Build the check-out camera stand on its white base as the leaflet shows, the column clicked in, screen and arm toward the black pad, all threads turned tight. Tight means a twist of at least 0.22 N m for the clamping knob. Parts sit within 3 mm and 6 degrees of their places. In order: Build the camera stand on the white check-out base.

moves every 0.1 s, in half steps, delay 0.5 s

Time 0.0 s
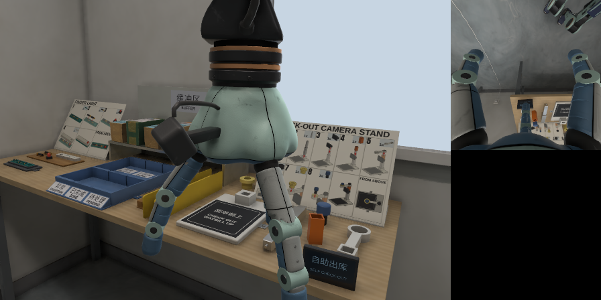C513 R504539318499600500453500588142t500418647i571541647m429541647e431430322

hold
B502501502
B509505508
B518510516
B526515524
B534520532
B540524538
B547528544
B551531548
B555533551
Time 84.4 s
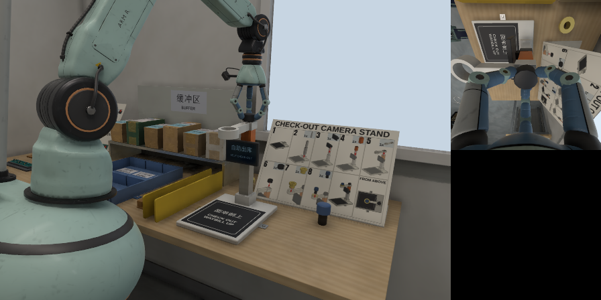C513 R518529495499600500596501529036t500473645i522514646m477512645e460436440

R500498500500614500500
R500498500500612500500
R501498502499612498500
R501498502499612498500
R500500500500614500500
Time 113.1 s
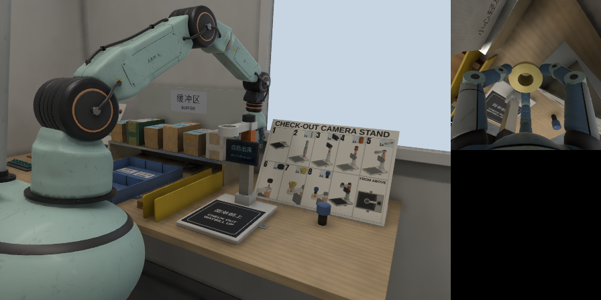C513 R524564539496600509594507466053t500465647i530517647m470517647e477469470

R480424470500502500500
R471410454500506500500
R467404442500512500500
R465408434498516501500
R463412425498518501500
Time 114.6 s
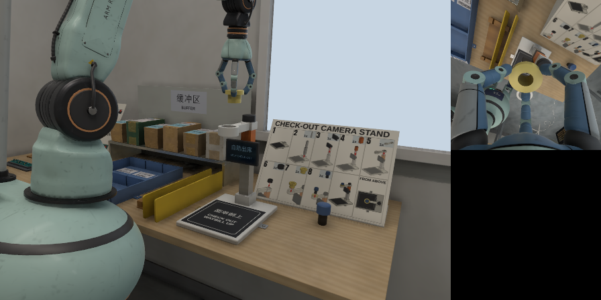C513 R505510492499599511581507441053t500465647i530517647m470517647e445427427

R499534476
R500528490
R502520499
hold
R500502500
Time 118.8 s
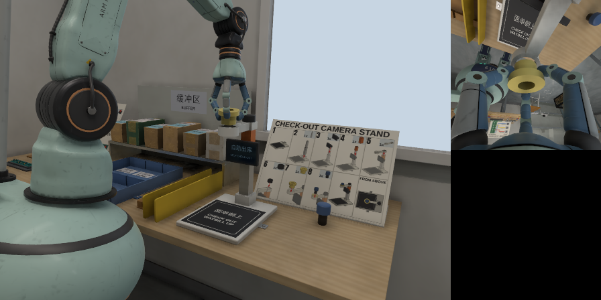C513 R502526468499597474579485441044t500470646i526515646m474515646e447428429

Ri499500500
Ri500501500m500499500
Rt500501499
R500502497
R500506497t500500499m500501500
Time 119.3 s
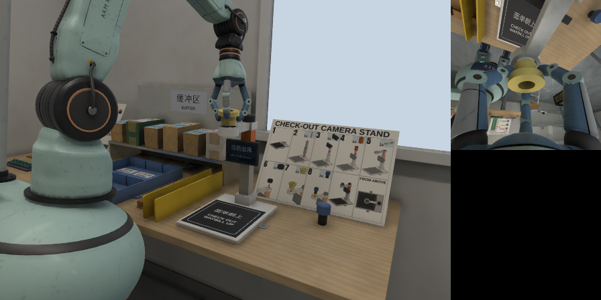C513 R502527468499596473579484441046t500469647i527515646m473516646e447428429

R502506499497500500500m501500500
R500504500
R500504500t500501500i499499500
R500504497i498499500
R500504497m502499499
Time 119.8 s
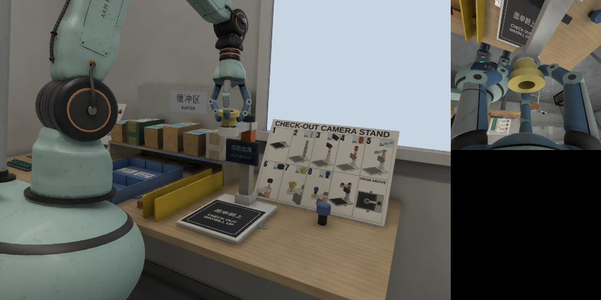C513 R502527467499596473579484441046t500469646i527516646m473516646e447428429

R500504500497500500500
R498506501i499500500m501499500
hold
R500502500
hold
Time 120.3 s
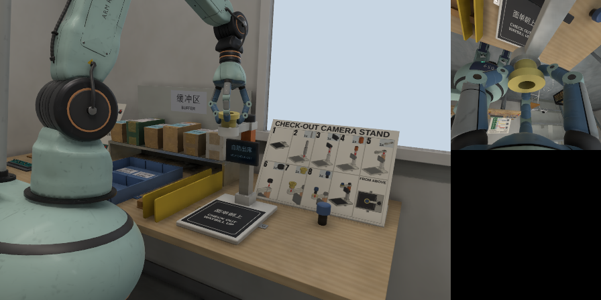C513 R502529467500596472579483441046t500469646i527515646m473516647e448428430

hold
Ri500499500m501500500
R500500500i500499500m501500500
Rt500498500i502501500m498501500
Rt500496500i503502500m496502500
Rt500496500i503502500
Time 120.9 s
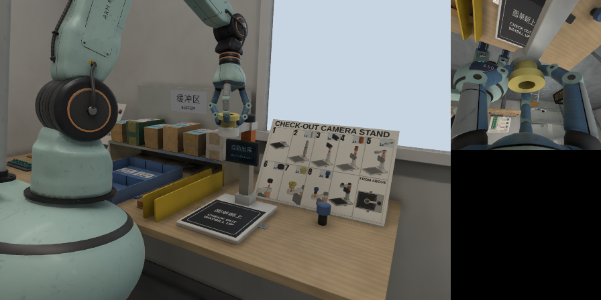C513 R502529467500596471579483442046t500469646i527516647m473516647e448429431

hold
Ri501501500
Rt500498500i503502500m497501500
Rt500498500m498501500
Rt500498500
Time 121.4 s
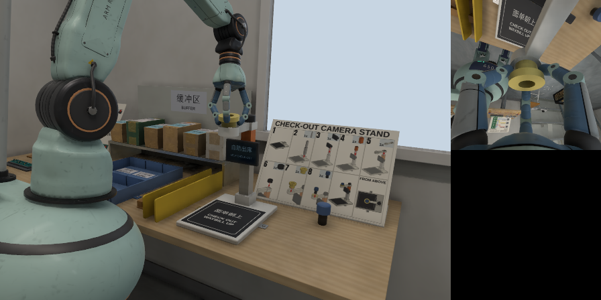C513 R502529467500596471579482442052t500466646i530517647m470518647e448429431

hold
Rt500497501i502501500m498501500
hold
Rt500498500
hold
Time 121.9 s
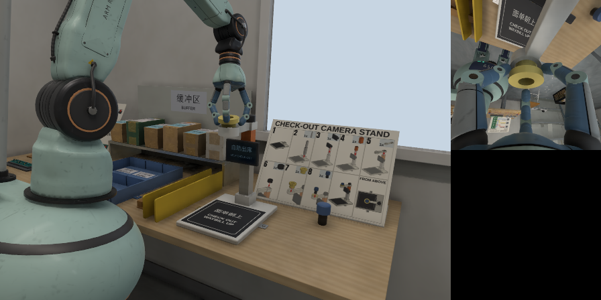C513 R502529467500596471579482442059t500463646i533519647m468519647e448429431

Rt500497500i502501500m497502500
hold
Rt500498500i502501500
hold
Rt500497500i503502500m497502500
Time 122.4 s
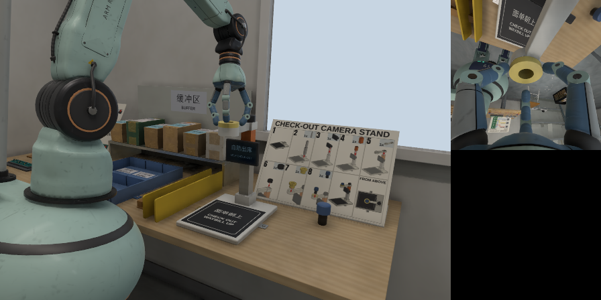C513 R502529467500596471579482442066t500459647i535520647m465520647e448429431

Ri503502500
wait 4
R500480500
R503462500t500505500i496497500m504497500
R510458500
R522462499t500506500i496497500m504497500
R553464500506500501500t500505500i495498500m505497500
R583468500513500500500t500504499i495498499m505497499
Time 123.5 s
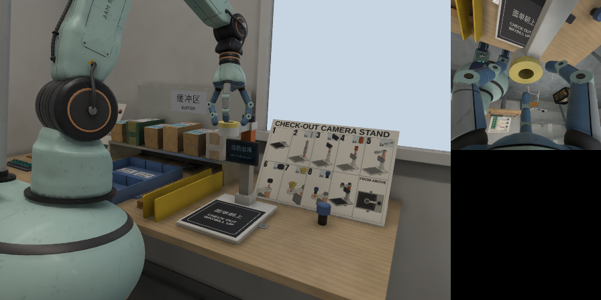C513 R502528467500596471579482442074t500455647i539523647m461523647e448428430

R604488499517500500500t500502500i497499500m503499500
R616512498520500500500m501500500
R616536498522500499500
R612556499523500498500
R603574497522500499500
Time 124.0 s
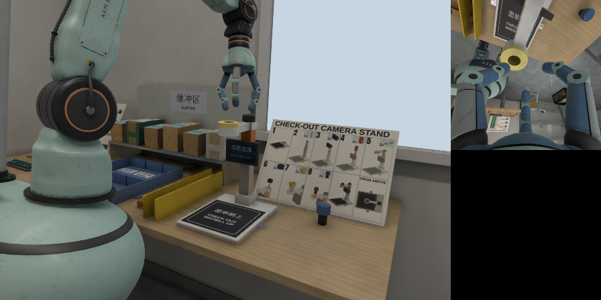C513 R513517467499597476579486441059t500463647i533519647m467519647e450429430

R592586499517498500500
R584596499510492497500
R576600501505488496500
R567606502500486497500
R561610501500486497500
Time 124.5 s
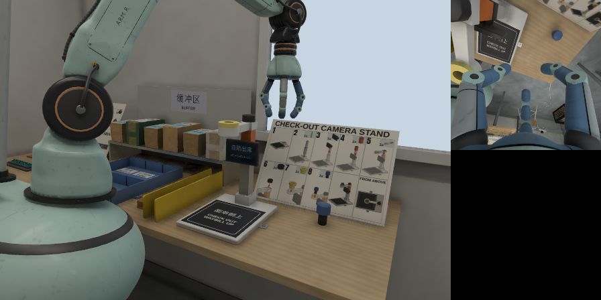C513 R543528467498600495579498439057t500463647i532518647m468519647e470438434

R554610502502490499500
R548608501
R538598501
R526580501
R513560500
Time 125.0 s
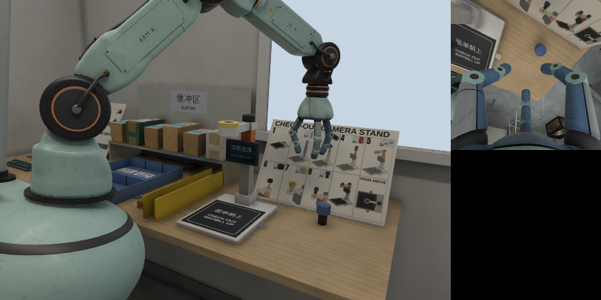C513 R564556467499600499585501447057t500463647i532518647m468519647e491456439

R506542501
R501524502
R498512501
hold
R500500500
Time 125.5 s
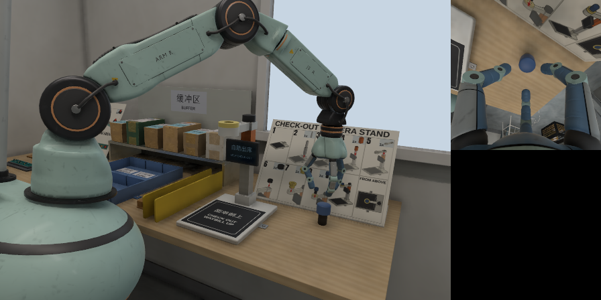C513 R573579467498600500586501449057t500463647i532518647m468519647e503473441

hold
hold
R500512500499500498500
R500526500
R498532501
R498530501t500507500i495497500m505497500
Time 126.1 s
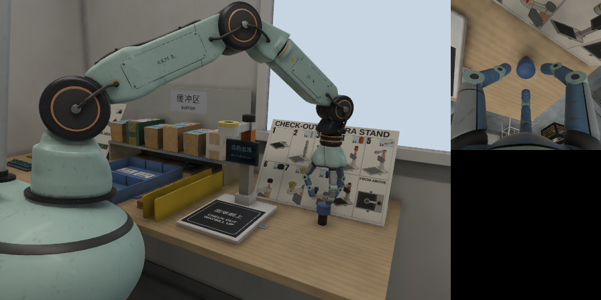C513 R573582467499600500586501449057t500463647i532518647m468519647e504474442

R500522500t500502499i498499499m502499499
R500514500t500506498i493496498m507496498
R499508498t500505500i496497500m504497500
R500504500t500504501i497498501m503498501
R500504500t500503501i497498501m502499501
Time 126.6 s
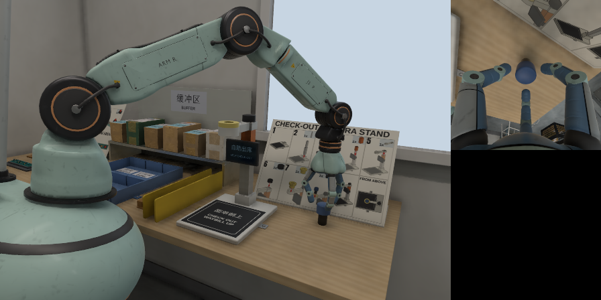C513 R573589467500600499586500449055t500465647i531518647m469518647e505478443

Rt500504500i496498500m504498500
Rt500504499i496498499m504498499
R500500500t500508498i491495497m509495497
Rt500511496i487492494m513492494
Ri487492494m513492494
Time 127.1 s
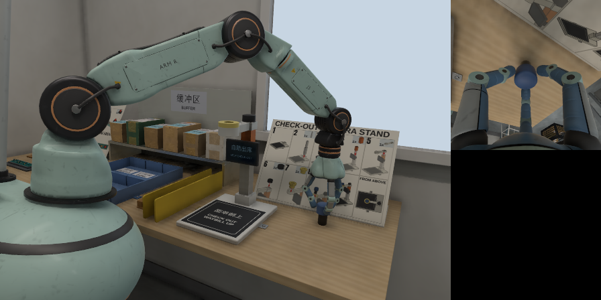C513 R573591467500600499586500449041t500472647i525514647m475515647e506479443

R500496500t500509496i488493495m511493495
R500480500i489494496m511494496
R500462500
R493442500i488493495
R486424501m512493495
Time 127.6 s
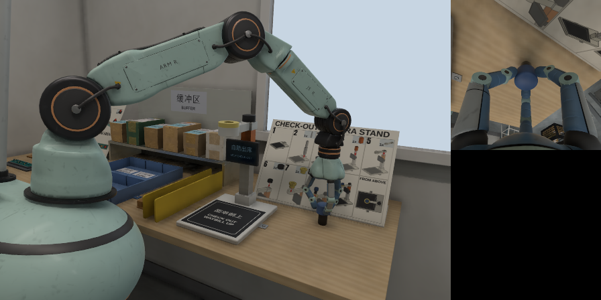C513 R573591467500600499586500449034t500475646i522513646m478513646e506479443

R476404501t500509497
R468392501
R461388502
R457386502
R452388503500500500500
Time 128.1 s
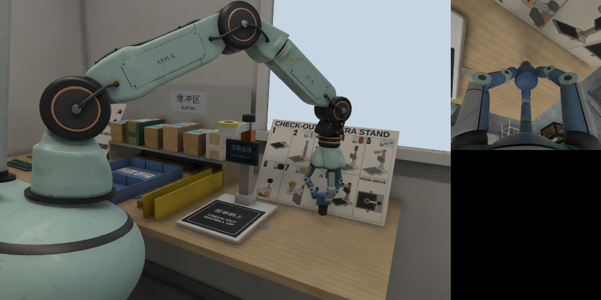C513 R572579467500600500586500449034t500476646i522513646m478513646e502471442

R447390503
R441394502t500508497i489493495m511494496
R436396501
R427400503m510494496
R421408502i490493495
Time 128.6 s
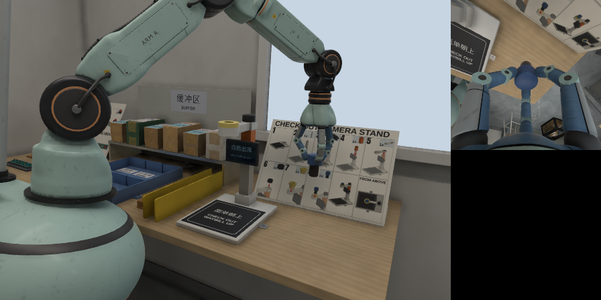C513 R561548468501600500586499449034t500476646i522513646m478513646e486450438

R414416502
R404424502
R396442501
R391460502
R396482501t500509497i489493495m511493495
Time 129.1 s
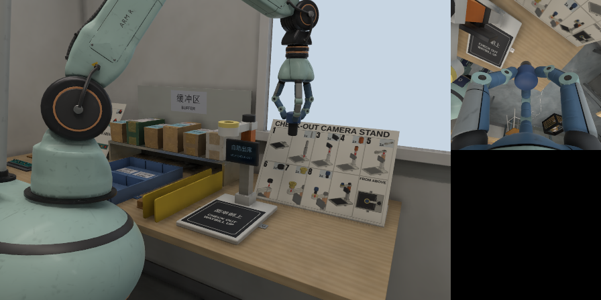C513 R542521468501600500586499449034t500475646i522513646m478513646e466435432

R407504500
R428518501
R450524500
R476528501
R491528502
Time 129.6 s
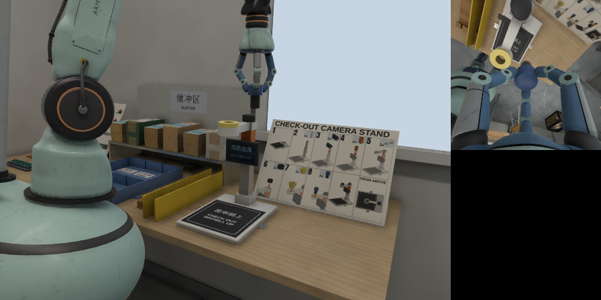C513 R512507468501600500586499449034t500475646i522513646m478513646e442426422

R498518501
R500506500i489494496m510494496
R502502499
hold
R500500500
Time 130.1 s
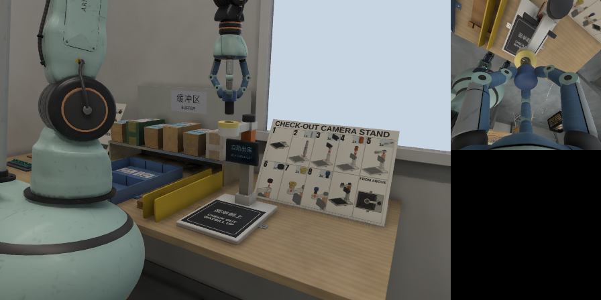C513 R502514469501600499586499449034t500475646i522512646m478513646e436424418

hold
Rt500508497i491494496m509495496
hold
R500502500t500507497
R502508499501500502500
R502510499502500503500t500508497i490494496
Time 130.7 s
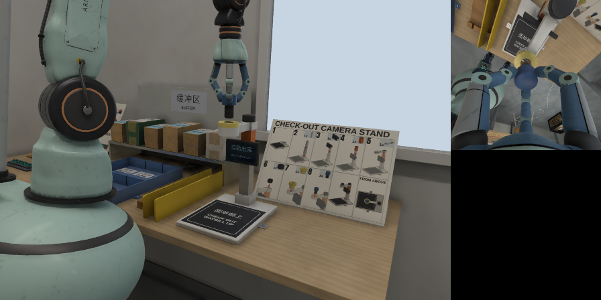C513 R502514469500600499586499449034t500475646i522513646m478513646e437424418

R500510500t500509497i489493495m511494496
R500508500t500510496i488493494m511493495
R499508498
R500510500i488493495
R500510500
R500510500
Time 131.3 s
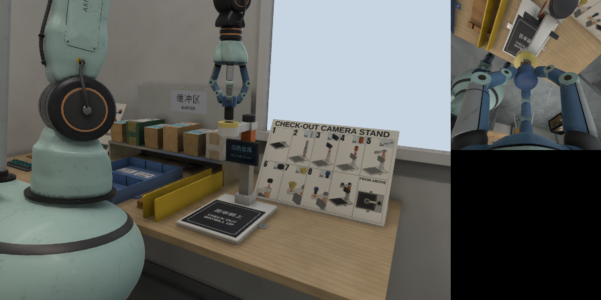C513 R503516468499600501586501449034t500475646i522512646m478513646e437424419

R500510500
R500510500
R500510500
R500512500
R498512501
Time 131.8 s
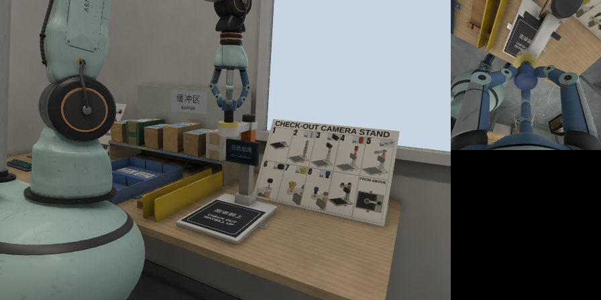C513 R502519468499600501586501449034t500475646i522512646m478513646e438425419

R498510501
R500510500
R500512500
R500510500
R500510500
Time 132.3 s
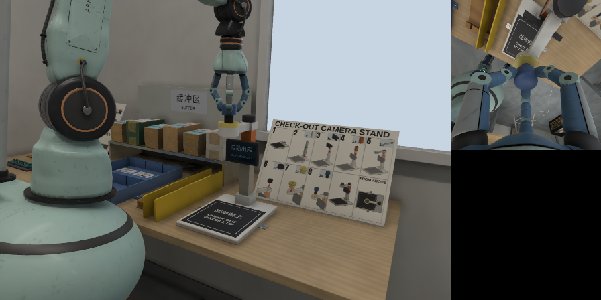C513 R502522468499600501586501449034t500475646i522512646m478513646e439425420

R500510500
R500510500
R500506500
hold
hold
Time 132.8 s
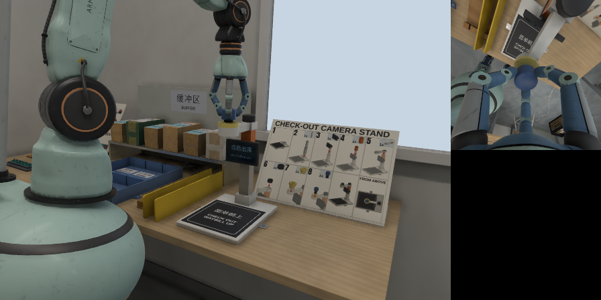C513 R502525469499600501586501449034t500475646i522512646m478513646e440425421

hold
hold
R500502500
hold
hold
R500504500t500508497i490494496m510495496
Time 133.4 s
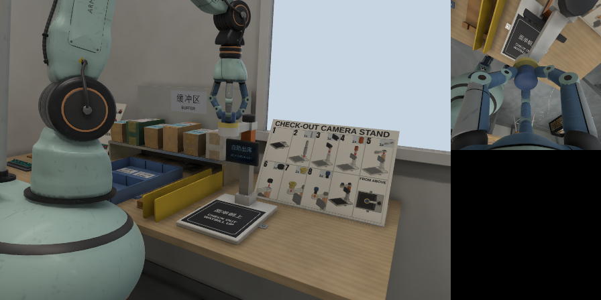C513 R502527469499600501586501449034t500475646i522512646m478512646e441425421

Rt500503499i496498499m504498499
Rt500499500i501500500m499500500
R501502502t500497500i503501500m497501500
Rt500495500i504502500m496502500
Rt500491500i507504500m493504500
Rt500493500
hold
R499496498
R499478498m500501500
R500454497m500500501
R498432484
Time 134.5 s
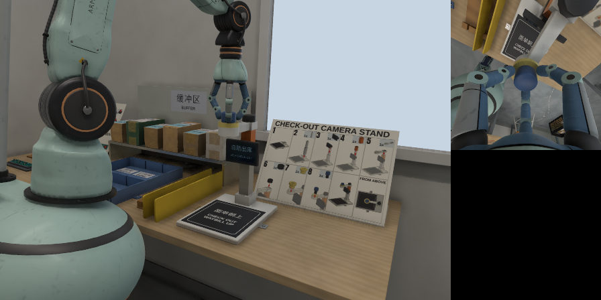C513 R502527469499600501586501449048t500467646i528516646m472516646e441425422

R495420466
R491426444498500501500
R489438433
R490460440
R492476453
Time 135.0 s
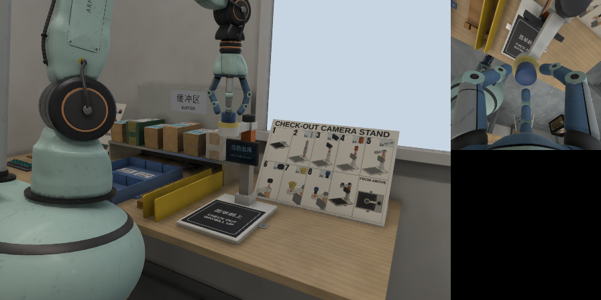C513 R502520468499600501586501449054t500465646i530517646m470517646e437424418

R495490474
R497496490
hold
hold
hold
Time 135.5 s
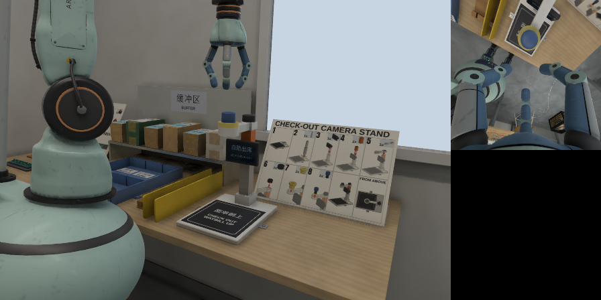C513 R500503453499600501586501449054t500465646i530517646m470517647e425423412

hold
hold
hold
hold
hold
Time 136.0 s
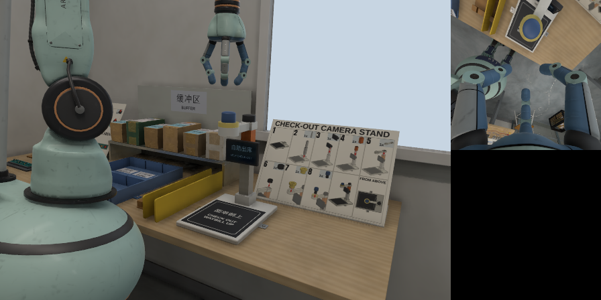C513 R499503451499600500586501449054t500465646i530517646m470517647e424423411

hold
hold
hold
hold
hold
